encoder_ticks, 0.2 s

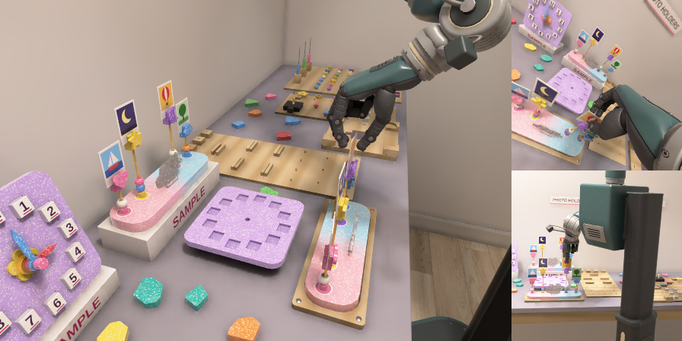R joints 93 26 -116 134 50 -105 146, 400 -66 1012, 8 -4 -100, 82 -57 9, 13, tips 15 33 124, 24 61 125, 6 61 125, -10 40 64, -22 39 57. Torso joints 801. Base. Camera 669 381 1255, -20 -83 -52, -97 23 1
3109,2340,725,3572,2622,850,3713,13,15,33,124,24,61,125,6,61,125,-10,40,64,-22,39,57,801,0,0,2048

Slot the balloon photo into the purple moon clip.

3112,2343,728,3575,2625,849,3711,26,15,25,124,24,70,125,6,70,125,-10,40,65,-21,39,59,801,0,0,2048
